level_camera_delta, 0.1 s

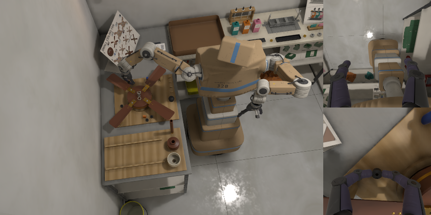R -367 1720 1107, -1 100 0, 78 1 -62, 18, tips 0 -18 130, 0 17 130. L 482 1602 749, 0 100 0, -99 0 -11, 126, tips 0 75 146, 0 -74 147. Base. Camera 1754, -6 89 45, 100 7 0

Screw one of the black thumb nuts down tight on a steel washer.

R501445500499497499485t500502499i500495498 L500500500 B500500500
